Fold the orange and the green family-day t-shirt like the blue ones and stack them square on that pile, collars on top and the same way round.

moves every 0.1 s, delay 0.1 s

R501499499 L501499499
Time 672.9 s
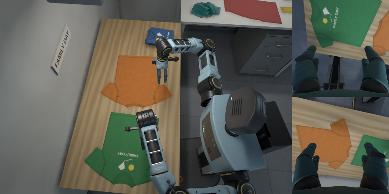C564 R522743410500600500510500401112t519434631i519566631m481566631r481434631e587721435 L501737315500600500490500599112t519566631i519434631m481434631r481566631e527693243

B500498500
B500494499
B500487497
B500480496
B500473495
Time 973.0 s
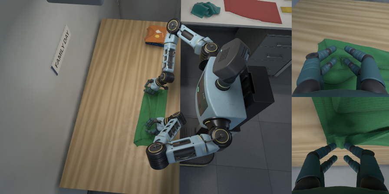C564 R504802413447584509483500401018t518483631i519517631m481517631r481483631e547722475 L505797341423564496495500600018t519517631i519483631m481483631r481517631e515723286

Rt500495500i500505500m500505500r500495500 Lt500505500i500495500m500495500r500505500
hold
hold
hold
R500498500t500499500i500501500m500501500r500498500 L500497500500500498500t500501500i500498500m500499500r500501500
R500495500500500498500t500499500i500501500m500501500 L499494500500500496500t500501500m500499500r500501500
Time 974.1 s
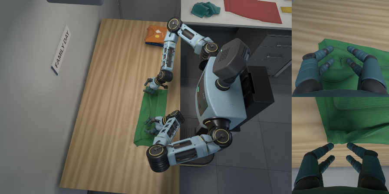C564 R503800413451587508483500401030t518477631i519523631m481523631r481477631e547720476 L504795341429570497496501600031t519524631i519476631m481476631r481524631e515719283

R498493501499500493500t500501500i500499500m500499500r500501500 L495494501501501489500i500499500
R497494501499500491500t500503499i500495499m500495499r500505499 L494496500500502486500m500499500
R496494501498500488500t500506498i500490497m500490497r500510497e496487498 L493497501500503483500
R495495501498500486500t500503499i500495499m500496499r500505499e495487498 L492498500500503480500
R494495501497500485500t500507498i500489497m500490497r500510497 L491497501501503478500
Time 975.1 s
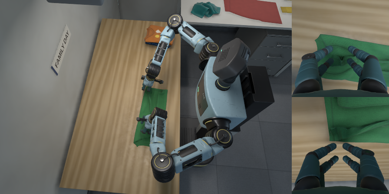C564 R501797415481598503483500401012t518484629i519512629m481513629r481488629e546713475 L499793342468595500502501600035t519526631i519475631m481475631r481526632e519709272

R499500502497500482500t500505499i500492498m500493498r500508498 L495502502499503476500
R499501501497500482500t500503499i500496499m500497499r500503499 L495504502499503476500
R500502502497500481500t500509497i500487495m500487495r500513495 L496506502499503476500
R500503502497500481500t500501500i500499500m500500501r500501500 L497508501499503476500
R500504502497500481500t500508497i500489495m500489496r500511495 L497509501499504476500
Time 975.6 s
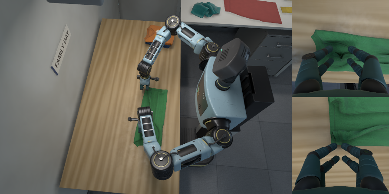C564 R500797416505600499483500401006t518486629i519509629m481511628r481491629e542714472 L497795342500600499507501600035t519526631i519475631m481475631r481526632e518711275

R501503501497500485500t500499501i500502501m500501501r500499501 L499508501499503481500
R501502500t500506498i500493497m500491496r500508497 L500505501500502488500
Rt500496503i500510504m500507503r500492504
Rr500492503
hold
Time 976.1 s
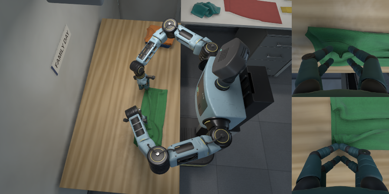C564 R500798416523597496483500401000t518490629i519505627m481507628r481494628e539716468 L496797343524597497511500599035t519526631i519475631m481475631r481526632e516716280

hold
R501502499500500497500t500498500i500503501m500502501r500497501 L502502500499501497500
R501505499499500494500t500497500i500504501m500503501r500497501 L503505501499502495500
R501507499499500492500m500503500r500497500 L505508501499503492500
R500508499499500492500t500497500i500503500m500503500r500497500 L505509501499504492500
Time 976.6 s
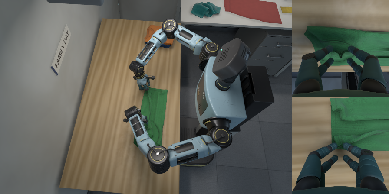C564 R501799416526596495483500401013t518485631i519514631m481514631r481486631e538717467 L497798343526596497512500599035t519526631i519475631m481475631r481526632e515717281

R501508499499500492500 L506509500499504491500
R501508499499500493500t500498500i500502500m500502500r500498500 L506509500499504492500
R502508499499500494500r500498500 L506509500
R503508499499500496500t500499500i500502500m500502500r500498500e495505493 L507509500499501496500
R504508499499500497500t500499500e495503494 L507508499
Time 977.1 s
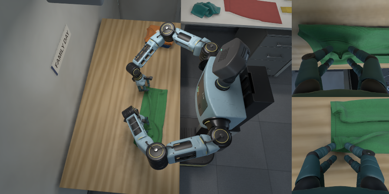C564 R501802416536593494483500401019t518482631i519518631m481518631r481482631e535720464 L499802343537593494517500599035t519526631i519475631m481475631r481526632e515721286

R505507499500500498500t500499500i500502500 L508508499500500498500e499503504
R506506499500500498500i500501500m500501500r500499500 L509506498500500498500
R507504499 L510504499
R509503498 L512502498
R510502498 L515501498
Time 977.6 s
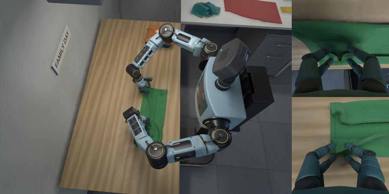C564 R502805415540592493483500401022t518481631i519519631m481519631r481481631e534720462 L502805343540592493517500599035t519526631i519475631m481475631r481526632e515722286

R511501498 L518500498
R512501498 L520500498
R512501498 L520500499
R512501498 L519500499
R512500498 L518500499
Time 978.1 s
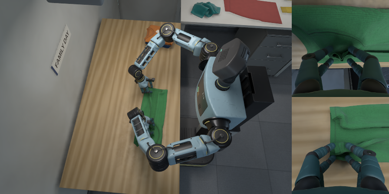C564 R506806415540592493483500401022t518481631i519519631m481520631r481481631e535720464 L508805343540592493517500599035t519526631i519475631m481475631r481526632e515721283

R512500498 L518500499
R513500498 L518500499
R513501498 L518500499
R513501498 L518500498
R512501498 L517500499
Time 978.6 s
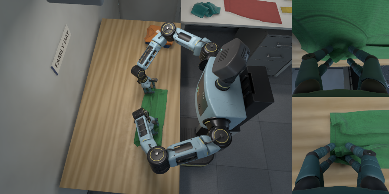C564 R511806414540592493483500401022t518481631i519519631m481520631r481481631e537720466 L515805342540592493517500599035t519526631i519475631m481475631r481526632e516721281

R512501498 L516500499
R512500499 L516500499
R512500499 L516500498
R512500499 L516500498
R513500498 L515500499
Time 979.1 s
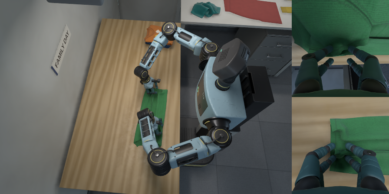C564 R515807414540592493483500401022t518481631i519519631m481520631r481481631e539721468 L522805342540592493517500599035t519526631i519475631m481475631r481526632e517721279

R513500498 L515500499
R512500498 L514500499
R511499499 L514499499
R510499499 L512499499
R509498499 L511498499
